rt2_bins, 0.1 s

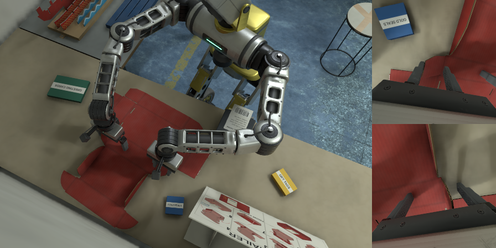R 600 -75 15, 9 2 -100, 19 -98 -1, 109. L 553 151 46, 19 -4 -98, 19 -98 8, 48. Base. Camera 696 412 990, -31 -30 -90, -68 73 -1

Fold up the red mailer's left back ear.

0 128 128 128 128 128 128 0 129 121 132 128 128 128 147 128 128 128
